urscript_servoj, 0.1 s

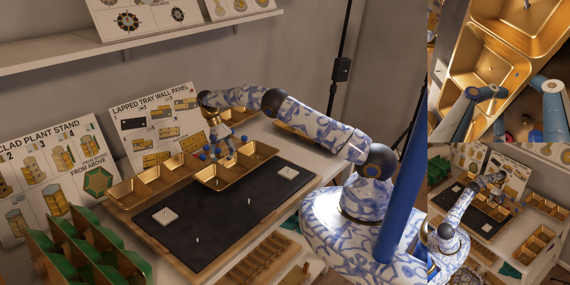R joints -13 66 -20 47 17 101 -3, 560 53 67, -52 -2 -85, 85 1 -52, 41, tips 0 9 134, 33 21 146, -33 21 146. Torso joints 520. Base. Camera -185 932 810, 60 -63 -50, -72 -69 1
servoj([-0.2210, 1.1548, -0.3410, 0.8243, 0.2939, 1.7543, -0.0545])
rq_move(181)
set_thumb([0.000, 0.009, 0.134])
set_index([0.033, 0.021, 0.146])
set_middle([-0.033, 0.021, 0.146])
set_torso([0.520])
set_base([0.000, 0.000, 0.0000])

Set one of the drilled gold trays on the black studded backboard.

servoj([-0.2207, 1.1559, -0.3409, 0.8231, 0.2939, 1.7551, -0.0545])
set_thumb([0.000, -0.005, 0.144])
set_index([0.040, 0.025, 0.146])
set_middle([-0.040, 0.025, 0.146])
